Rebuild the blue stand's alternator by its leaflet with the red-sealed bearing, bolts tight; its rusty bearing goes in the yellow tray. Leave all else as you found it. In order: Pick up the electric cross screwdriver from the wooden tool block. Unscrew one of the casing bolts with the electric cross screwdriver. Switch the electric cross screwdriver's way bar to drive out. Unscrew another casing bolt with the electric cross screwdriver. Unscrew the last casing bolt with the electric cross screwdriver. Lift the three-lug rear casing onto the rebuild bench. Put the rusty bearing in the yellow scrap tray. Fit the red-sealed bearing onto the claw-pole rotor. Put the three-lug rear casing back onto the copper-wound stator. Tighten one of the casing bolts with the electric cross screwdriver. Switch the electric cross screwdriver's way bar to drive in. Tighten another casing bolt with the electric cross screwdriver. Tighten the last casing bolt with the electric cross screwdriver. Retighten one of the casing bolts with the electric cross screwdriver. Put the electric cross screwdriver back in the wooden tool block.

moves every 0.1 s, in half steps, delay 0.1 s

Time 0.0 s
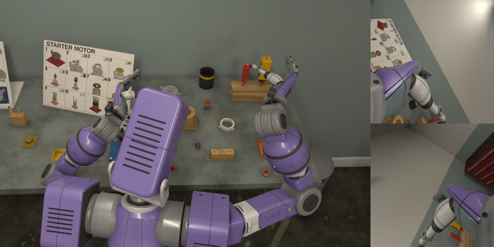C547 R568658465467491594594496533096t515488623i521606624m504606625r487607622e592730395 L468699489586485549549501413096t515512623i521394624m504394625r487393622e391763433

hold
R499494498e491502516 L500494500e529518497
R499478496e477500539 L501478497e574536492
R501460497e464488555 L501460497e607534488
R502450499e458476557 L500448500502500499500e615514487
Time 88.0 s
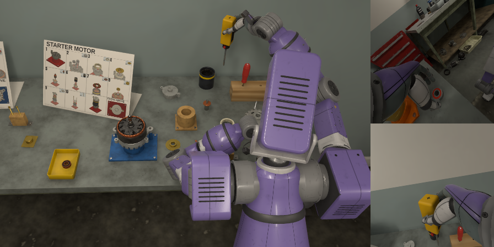C547 R546681545436571530530487594034t524528627i521579627m503575628r487571623e619695471 L587780455500600500403500524050t515486624i524421625m507421625r490460566e499760445

L500520500
L500518500
L500512500
hold
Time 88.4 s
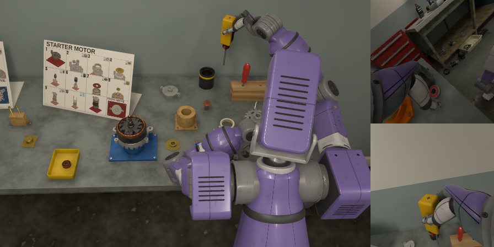C547 R546680545436571530530487594034t524528627i521579627m503575628r487571623e619695471 L587784455500600500403500523050t515486624i524421625m507421625r490460566e498761444

hold
L500502500t500494500i500505500m500504500
L500500500
Lm500504500
Lt500496500i500505500m500504500
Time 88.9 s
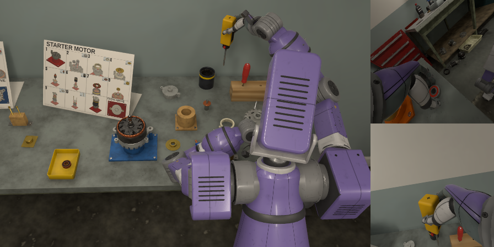C547 R546681545436571530530487594034t524528627i521579627m503575628r487571623e619695471 L587784455500600500403500523043t515482624i524424625m507424625r490460566e498761444

Lt500496500i500505500m500504500
Lt500496500i500505500m500504500
Lt500496500i500505500m500504500
Lt500495500i500505500m500504500
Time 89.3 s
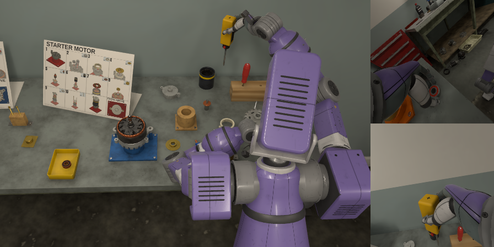C547 R546680545436571530530487594034t524528627i521579627m503575628r487571623e619695471 L587783455500600500403500523035t515479625i524430625m506429625r490460566e498761444

Lt500495500i500505500m500504500
Lt500499500i499500500m500504501
Lm500504501
Lt500493498i499504499m500501499
Lt501483496i499509498m500505497r500500498
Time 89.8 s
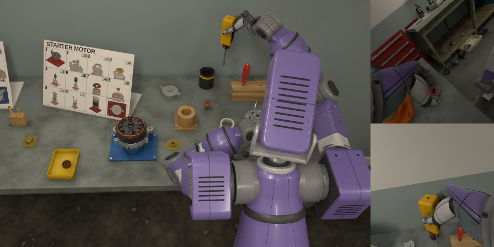C547 R546680545436571530530487594034t524528627i521579627m503575628r487571623e619695471 L587783455500600500403500524031t515478625i523432626m507433626r490460566e499761444

Lt502477494i499511497m499508496r500500497
Lt502482496i499509498m499507498
Lr500500497
L500498498i499510498r500500497
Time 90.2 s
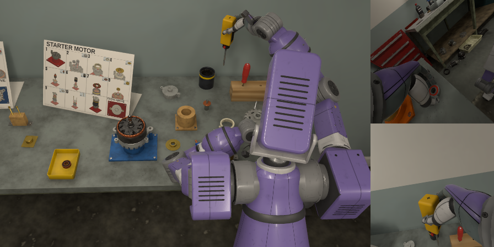C547 R546680545436571530530487594034t524528627i521579627m503575628r487571623e619695471 L587783455500600500403500523028t515476624i524433625m506433625r490460563e498761444

L500490498m500507497
L498480500r500500497
L492472502t502482495i499511497
L482468504500498500500t502481495r500499497
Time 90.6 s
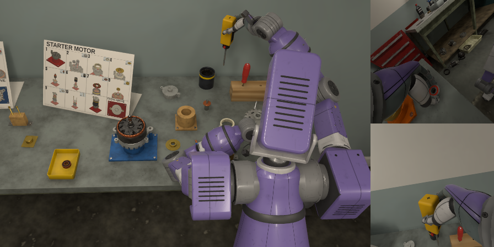C547 R546680545436571530530487594034t524528627i521579627m503575628r487571623e619695471 L587781455500600500403500523028t515476624i524433626m506433625r490460559e499760444

L463466510500494500500m500507497
L444464514500490500500i498511497m500508497r500499498
L422464518500486500500t502480495r500499499
L410462521500486500500r500499499
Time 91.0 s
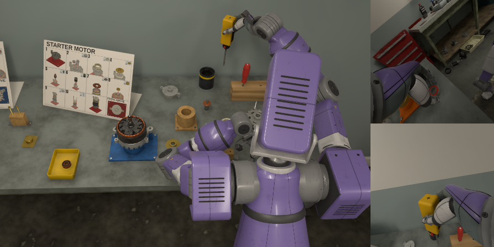C547 R546680545436571530530487594034t524528627i521579627m503575628r487571623e619695471 L578774457500600500402500518027t515475624i524433626m506433625r490458557e493757445

L404460522500486500500t502477493i498513496m500509496r500499499
L404460522500486500500
L404462522498484502500
L404462522498484502500m500509497
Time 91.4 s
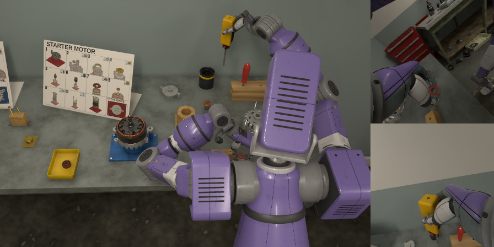C547 R546681545436571530530487594034t524528627i521579627m503575628r487571623e619695471 L558766462501600501400501508027t515475624i524433626m506433624r490457556e477752440

L404460522498484500500
L401460523500486500500
L403462522500486500500
L403460522500484502500
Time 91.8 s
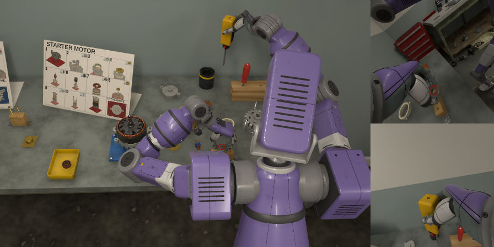C547 R546680545436571530530487594034t524528627i521579627m503575628r487571623e619695471 L538757467501600500400501497027t515475624i524433626m506433625r490457556e462744432

L404460522498484502500
L404460522498486500500
L403460522500484500500
L404462522500484502500e465454460
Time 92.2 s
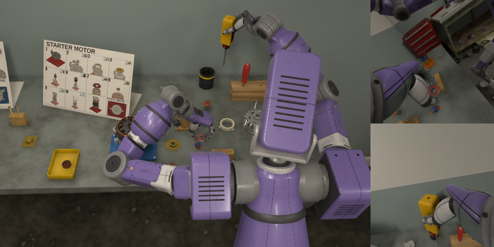C547 R546680545436571530530487594034t524528627i521579627m503575628r487571623e619695471 L518749472501600500401501486027t515475624i524433626m506433625r490457556e452735422

L403460522500484502500
L402460522500484500500
L404462522500484500500
L403462522498486502500
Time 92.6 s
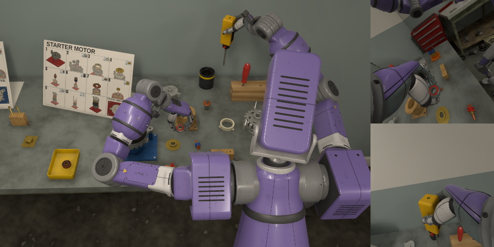C547 R546680545436571530530487594034t524528627i521579627m503575628r487571623e619695471 L498741476501600500403501474027t515475624i524433626m506433625r490457556e446726415

L404460522498486502500
L403458522500484502500
L404460522500484500500
L403460522500484500500
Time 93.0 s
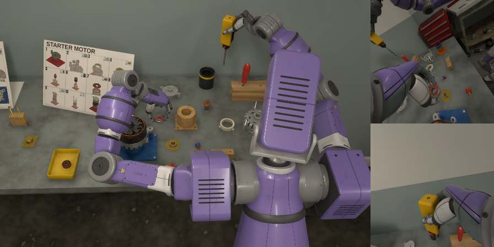C547 R546680545436571530530487594034t524528627i521579627m503575628r487571623e619695471 L478733481500600500407500464027t515475624i524433626m506433625r490457556e444721413

L403462522500484502500
L407464523500484502500e505474523
L421482521500484502500i497514496e501472514
L436506515498486502500e500484502
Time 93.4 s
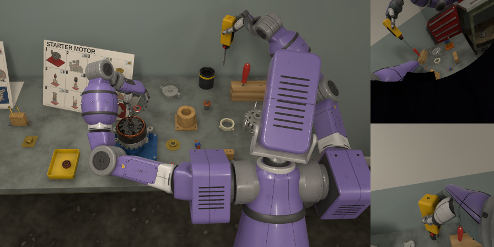C547 R546680545436571530530487594034t524528627i521579627m503575628r487571623e619695471 L459725486501600500411501454027t515475624i524433626m506433625r490457556e445717417

L463530508498490502500e496496489
L486540503500494502500e494506479
L500530500
L500512500
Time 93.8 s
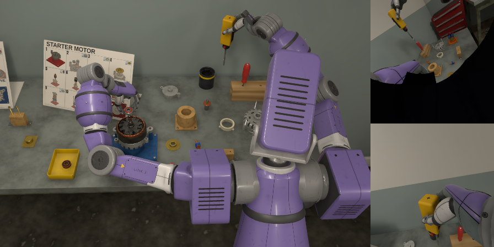C547 R546681545436571530530487594034t524528627i521579627m503575628r487571623e619695471 L452731487501600500414500448027t515475624i524433626m506433625r490457556e444716416

L500504500
hold
hold
hold
L502500500500486500500
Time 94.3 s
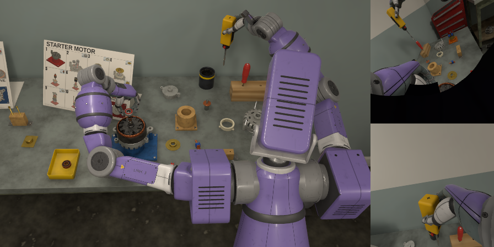C547 R546680545436571530530487594034t524528627i521579627m503575628r487571623e619695471 L452732487500600500414500448027t515475624i524433626m506433625r490457556e444716415

L500500500500474500500
L500500498500470500500
L500498500500470500500
L500498500500470500500
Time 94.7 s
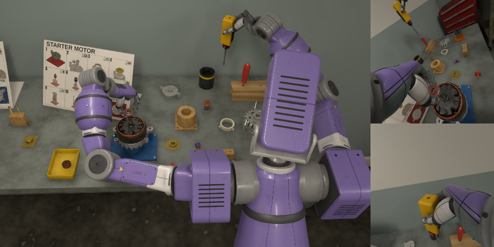C547 R546680545436571530530487594034t524528627i521579627m503575628r487571623e619695471 L452732487500600500423500437027t515475624i524433626m506433625r490457556e443715410

L500500500500470500500
L500500498502470500500
L500500498502474500500
L500498500500482500500
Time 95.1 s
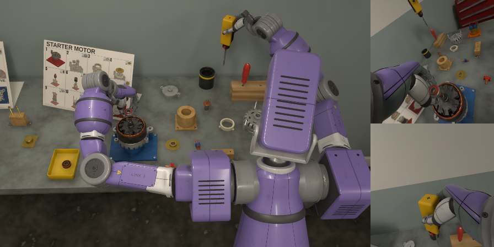C547 R546681545436571530530487594034t524528627i521579627m503575628r487571623e619695471 L452732487500600500438500422027t515475624i524433626m506433625r490457556e441712403

L500498500500492500500
hold
hold
hold
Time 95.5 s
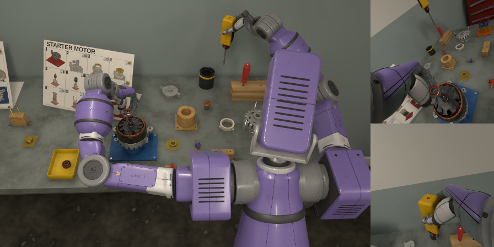C547 R546681545436571530530487594034t524528627i521579627m503575628r487571623e619695471 L452732487500600500445500417027t515475624i524433626m506433625r490457556e441710401

hold
L502506500
L502510500
L502514498
L502512498
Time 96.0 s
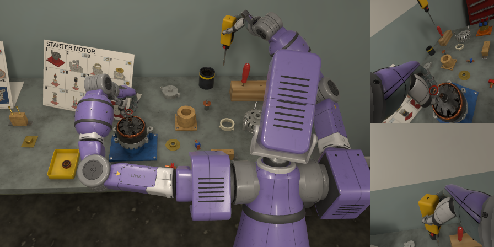C547 R546681545436571530530487594034t524528627i521579627m503575628r487571623e619695471 L452733487500600500445500417027t515475624i524433626m506433625r490457556e440710400

L500512500
L500512500
L500512500
L500508500
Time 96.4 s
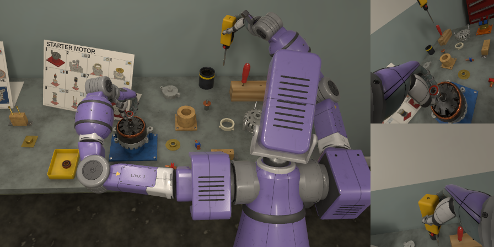C547 R546680545436571530530487594034t524528627i521579627m503575628r487571623e619695471 L452736487500600500445500417027t515475624i524433626m506433625r490457556e440709399

L500506500
Lt502478494i498515495
hold
hold
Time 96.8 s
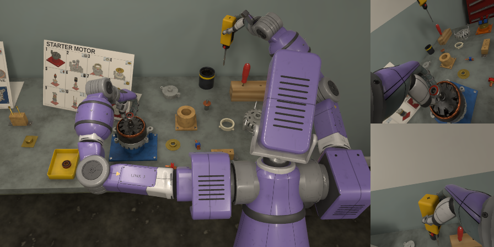C547 R546680545436571530530487594034t524528627i521579627m503575628r487571623e619695471 L452737487500600500445500417027t515475624i524433626m506433625r490457556e440709398

L500510500
L500520500
L500526500
L500524500
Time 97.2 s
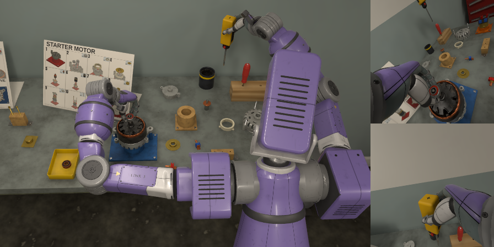C547 R546680545436571530530487594034t524528627i521579627m503575628r487571623e619695471 L452739487500600500445500417027t515476625i524434625m506434624r490457556e440708397

L500520500
L500516500
L498512500
L500508500
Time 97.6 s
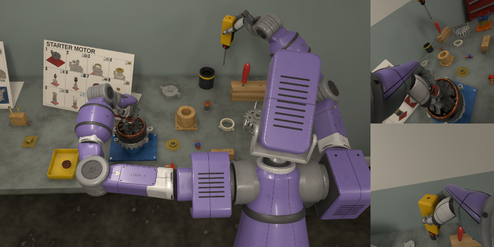C547 R546680545436571530530487594034t524528627i521579627m503575628r487571623e619695471 L452743487500600500445500417027t515476625i524434625m506434624r490457556e440708396

L500504500
hold
hold
Lt501488497i499507498m500504499
Lt500501500i500501500m500501500
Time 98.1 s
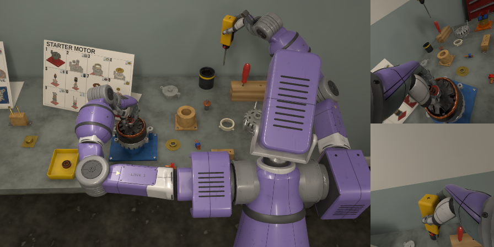C547 R546680545436571530530487594034t524528627i521579627m503575628r487571623e619695471 L452744487500600500445500417027t515476625i524434625m506434624r490457556e440707396

Li500499500m500499500
Lt500501500i500498500m500498500
Lt500501500i500498500m500497500
Lt500502500i500497500m500497500
Lt500503500
Lt500502500i500497500r500500501
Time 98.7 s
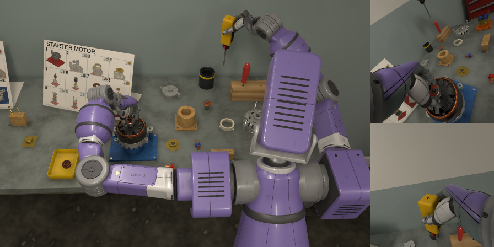C547 R546680545436571530530487594034t524528627i521579627m503575628r487571623e619695471 L452745487500600500445500417034t515479625i524430626m506430625r490457556e440707396

Lt500500499m500499500r500501505
Lt500499500m500499500r500503506
L500492500m500498500r500502507
L498478498t500499500r500501505
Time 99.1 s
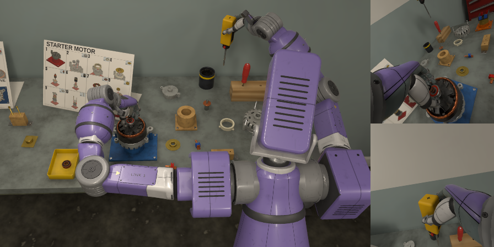C547 R546680545436571530530487594034t524528627i521579627m503575628r487571623e619695471 L452744487500600500445500417037t515480624i524428626m506429625r490460562e440708396

L498474498r500500504
hold
hold
hold
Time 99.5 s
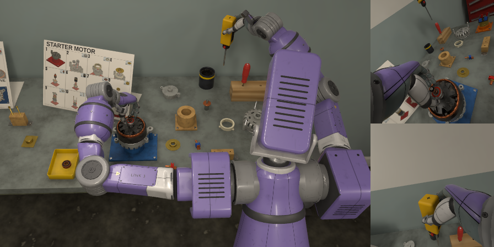C547 R546680545436571530530487594034t524528627i521579627m503575628r487571623e619695471 L452741487500600500445500417036t515479624i524428626m506427625r490460566e440708397

Lt500495500i500506500m500505500
Lt500489500i500511500m500510500
Lt500495499i499503499m500502499
Lt501480494i498510497m500509497r500500498
Lt500499500i500503500m500503500r500500501
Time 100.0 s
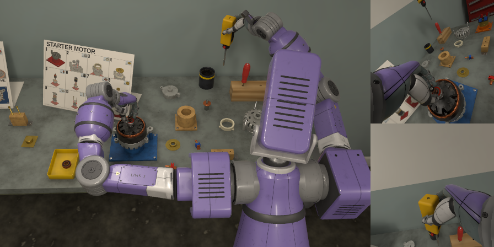C547 R546680545436571530530487594034t524528627i521579627m503575628r487571623e619695471 L452741487500600500445500417022t515471624i524435625m506434624r490460566e440708397

Li501502501m500502502r500500501
Lt500506502i501498501m500499502
Lt501485495i499507497m500507497r500500498
Lt503469487i497515494m499515493r500500497
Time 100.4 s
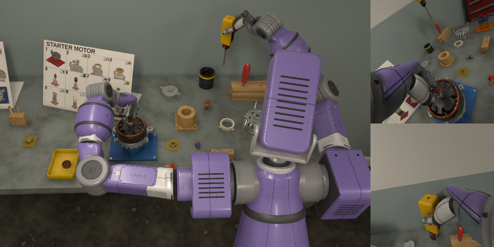C547 R546680545436571530530487594034t524528627i521579627m503575628r487571623e619695471 L452741487500600500445500417017t515470624i524438625m506437625r490460566e440708397

Lt500501500i500499500m500500501r500500501
Lt501495499i499503500m500501501r500500499
Lt502488496i499506498m500504499r500500497
L500502500i499506498r500500497
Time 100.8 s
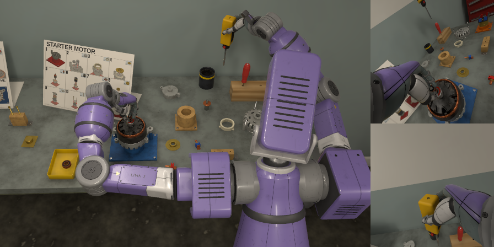C547 R546680545436571530530487594034t524528627i521579627m503575628r487571623e619695471 L452741487500600500445500417008t516465623i523441624m506442624r490460565e440708397

L500510500t501489497r500500497
L502516500t500493498i500504499m500502499r500500497
L502520502t500495499i500503500m501500500
L500522502t500496499i500501500m501499501r500499497
